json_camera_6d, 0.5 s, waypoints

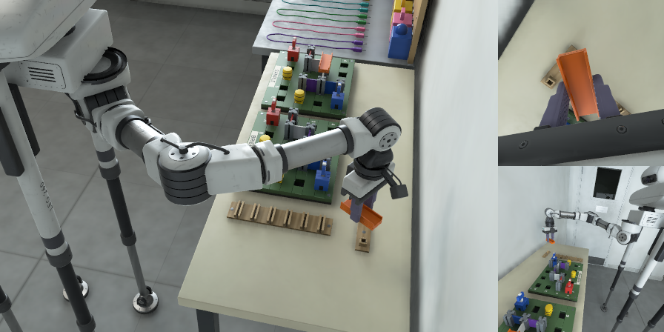R 241 96 1160, 0 73 68, -74 46 -50, 31. Base. Camera 1807, 0 -73 -69
{"arm": {"position": [0.241, 0.096, 1.160], "rotation": [0.677, 0.499, -0.541, -0.736, 0.460, -0.496], "gripper": 0.031}, "base": [0.000, 0.000, 0.000]}

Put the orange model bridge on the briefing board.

{"arm": {"position": [0.193, -0.033, 1.292], "rotation": [0.200, 0.668, -0.717, -0.980, 0.138, -0.145], "gripper": 0.000}, "base": [0.000, 0.000, 0.000]}
